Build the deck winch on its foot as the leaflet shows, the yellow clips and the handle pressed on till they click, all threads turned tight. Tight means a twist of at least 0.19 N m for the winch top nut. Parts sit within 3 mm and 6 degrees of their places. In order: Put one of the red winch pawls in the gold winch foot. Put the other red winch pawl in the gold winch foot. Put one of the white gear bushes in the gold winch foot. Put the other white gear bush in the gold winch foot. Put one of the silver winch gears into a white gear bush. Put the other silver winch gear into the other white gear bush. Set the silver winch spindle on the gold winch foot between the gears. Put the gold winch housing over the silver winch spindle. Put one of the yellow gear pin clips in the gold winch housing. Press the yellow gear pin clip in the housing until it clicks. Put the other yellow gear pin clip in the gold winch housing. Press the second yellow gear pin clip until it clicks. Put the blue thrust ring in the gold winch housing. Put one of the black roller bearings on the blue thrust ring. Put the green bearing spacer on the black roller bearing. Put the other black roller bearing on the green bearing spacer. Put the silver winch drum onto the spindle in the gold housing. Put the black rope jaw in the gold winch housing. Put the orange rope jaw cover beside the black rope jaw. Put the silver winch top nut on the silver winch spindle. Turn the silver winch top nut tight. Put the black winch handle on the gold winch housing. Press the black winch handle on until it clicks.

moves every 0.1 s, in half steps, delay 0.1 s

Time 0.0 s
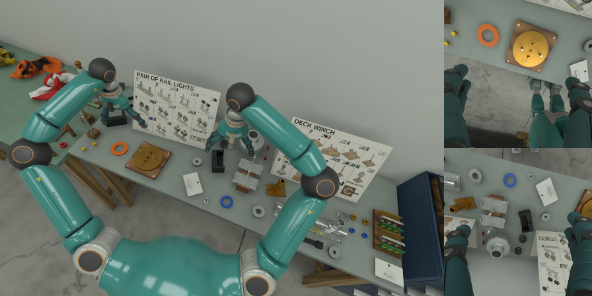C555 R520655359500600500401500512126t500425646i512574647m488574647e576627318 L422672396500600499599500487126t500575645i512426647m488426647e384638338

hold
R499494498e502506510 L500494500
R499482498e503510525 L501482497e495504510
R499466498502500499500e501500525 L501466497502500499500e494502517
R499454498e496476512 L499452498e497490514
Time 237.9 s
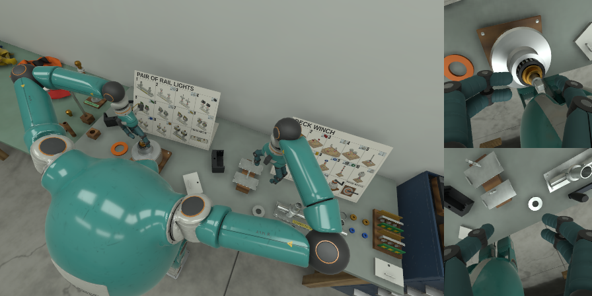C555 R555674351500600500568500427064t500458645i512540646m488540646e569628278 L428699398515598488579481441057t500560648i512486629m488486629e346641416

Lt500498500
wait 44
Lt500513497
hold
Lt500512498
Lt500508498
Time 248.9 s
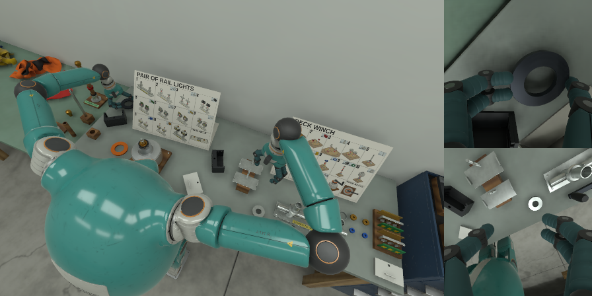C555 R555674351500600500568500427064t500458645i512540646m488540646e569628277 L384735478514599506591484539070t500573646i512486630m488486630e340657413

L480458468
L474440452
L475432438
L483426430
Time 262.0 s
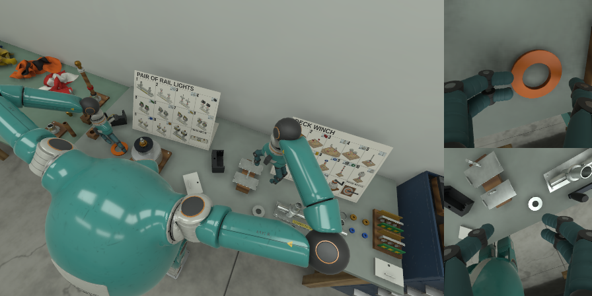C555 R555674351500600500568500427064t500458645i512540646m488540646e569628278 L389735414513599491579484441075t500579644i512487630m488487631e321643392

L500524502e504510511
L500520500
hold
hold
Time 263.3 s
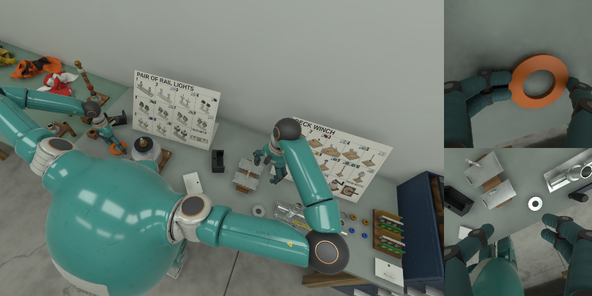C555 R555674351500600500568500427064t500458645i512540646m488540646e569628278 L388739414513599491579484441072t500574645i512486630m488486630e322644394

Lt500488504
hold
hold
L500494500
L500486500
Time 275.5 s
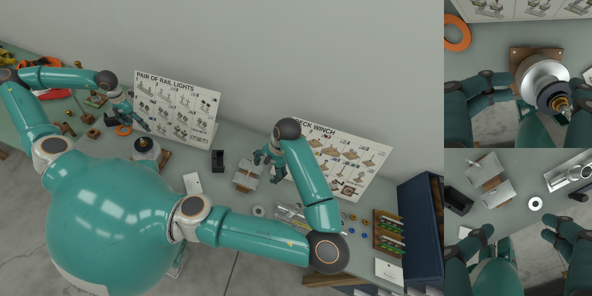C555 R556674351500600500568500427064t500458645i512540646m488540646e569628278 L418700417517598495593483469075t500579643i512487628m488487628e336641409

L436520539500430502500e454484451
L435526535500430500500e458490452
L435532533500430500500e466492455
L437532535500430500500e475486461
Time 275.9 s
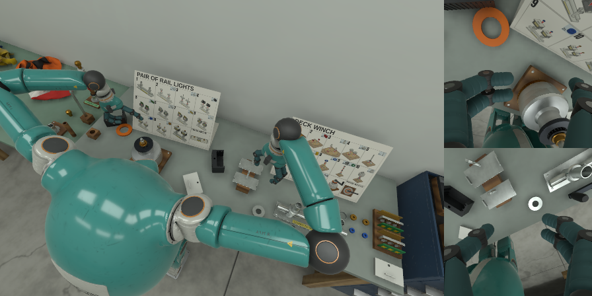C555 R555674351500600500568500427064t500458645i512540646m488540646e569628278 L404704425517599503596483520075t500579643i512487628m488487628e327637398

L441540532500430502500e481494472
L450546529500430502500
L461564523498434502500
L477574516500450500500
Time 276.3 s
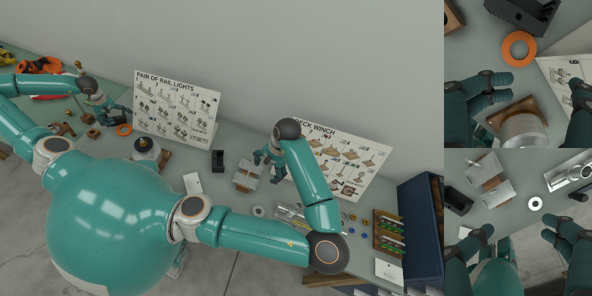C555 R555674351500600500568500427064t500458645i512540646m488540646e569628278 L392714432512599510574484566075t500579643i512487628m488487628e322636392

L491584506500470500500
L498574500500486500500
L500558500
L500532500
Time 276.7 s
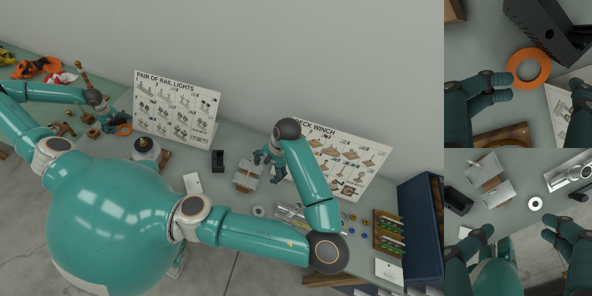C555 R555674351500600500568500427064t500458645i512540646m488540646e569628278 L390730433510599512559485579075t500579643i512487628m488487628e323642395

L500512498
hold
hold
L497510495
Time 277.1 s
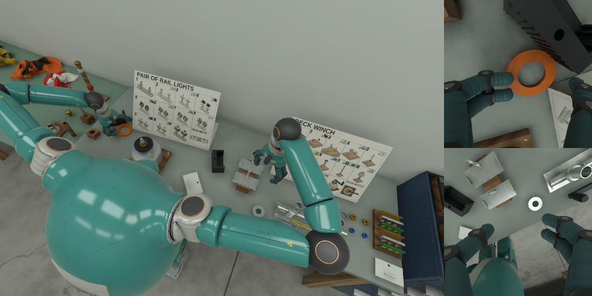C555 R555674351500600500568500427064t500458645i512540646m488540646e569628278 L390733433510599512559484579075t500579643i512487628m488487628e324644397

L494520491
L494526489
L495528493
L498526498
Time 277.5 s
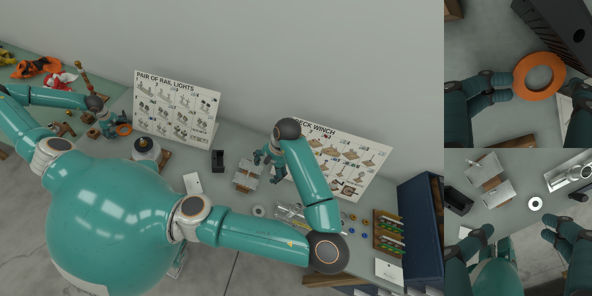C555 R555674351500600500568500427064t500458645i512540646m488540646e569628278 L389737431510599512559484579075t500579643i512487628m488487628e323645396

L500520500
L500512500
hold
L500504500
hold
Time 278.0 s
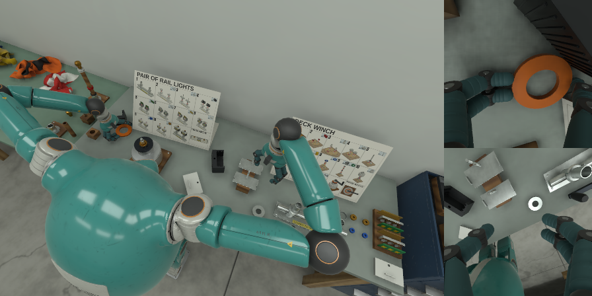C555 R556674351500600500568500427064t500458645i512540646m488540646e569628278 L389740431510599512559484579075t500580643i512487628m488487628e324647397

Lt500494502i500495502m500495502
L500502500t500483502
L500500500
Lt500489502i500498502m500498502
Lt500498503i500502500m500503500
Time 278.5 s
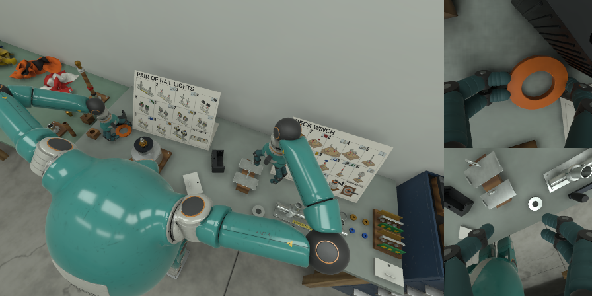C555 R556674351500600500568500427064t500458645i512540646m488540646e569628278 L389739432510599513559484579070t500570644i512483629m488483629e324647397

Lt500495505i500506499m500506499
Lt500491505i500507498m500507498
hold
Lt500489503
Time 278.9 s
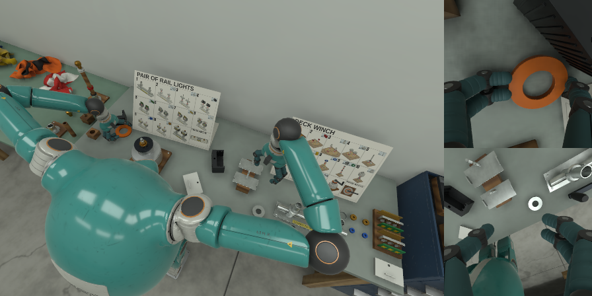C555 R555674350500600500568500427064t500458645i512540646m488540646e569628278 L389739431510599513559483579070t500572646i512485630m488485630e324646397

hold
hold
L498498500
L498490500
L500480500
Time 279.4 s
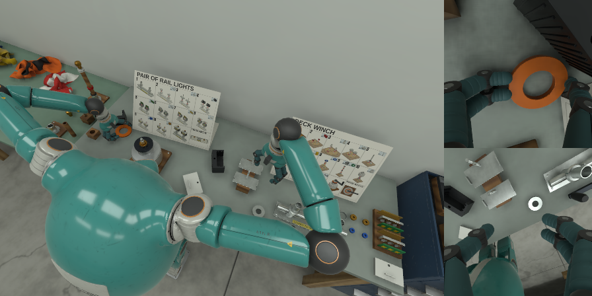C555 R555674351500600500568500427064t500458645i512540646m488540646e569628278 L389739431510599513559484579070t500572646i512485630m488485630e323646397

L502476500
L500484500
hold
hold
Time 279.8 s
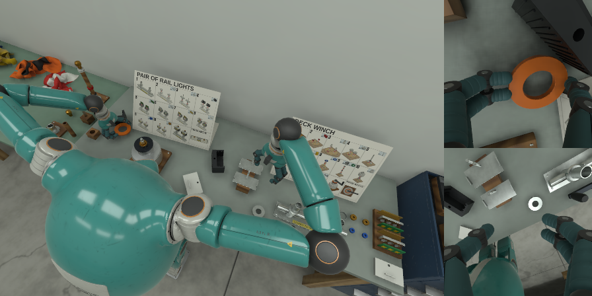C555 R555674351500600500568500427064t500458645i512540646m488540646e569628278 L389735431510599512559484579070t500572646i512485630m488485630e323644396

hold
L502482500
L505462497500502500500
L507444493500516500500
L514434488500532500500
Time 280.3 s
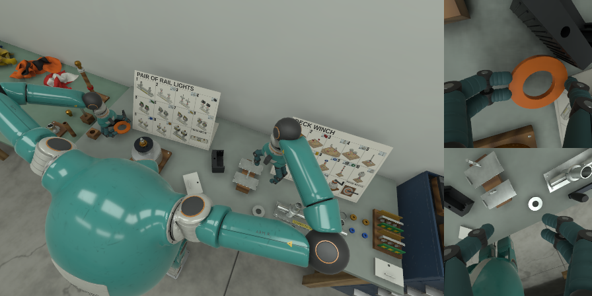C555 R555674351500600500568500427064t500458645i512540646m488540646e569628278 L389730431510599512561485578070t500572646i512485630m488485630e323643395

L522430482500546500500
L529430475500554498500
L538434468500556498500
L543440467500556500500
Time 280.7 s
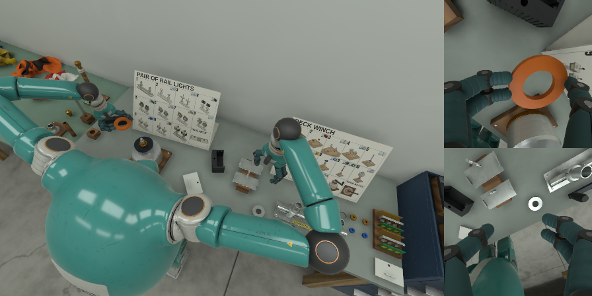C555 R555674351500600500568500427064t500458645i512540646m488540646e569628278 L395715426514599508584484552070t500572646i512485630m488485630e322637392

L545446464500556500500
L548448462500556500500e519490520
L550450459500556498500e525492527
L550450459498556498500
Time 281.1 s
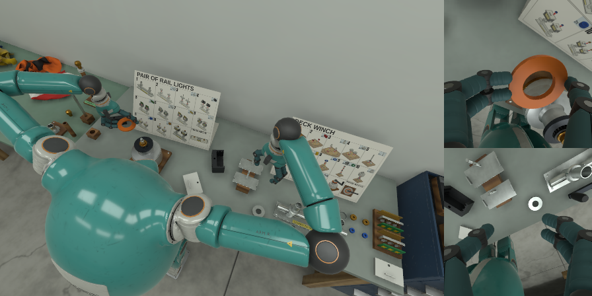C555 R555674351500600500568500427064t500458645i512540646m488540646e569628278 L405703418516599502598484514070t500572646i512485630m488485630e324636395

L550452459498554500500
L550452460500554500500
L552454459500556500500
L555458457498556500500
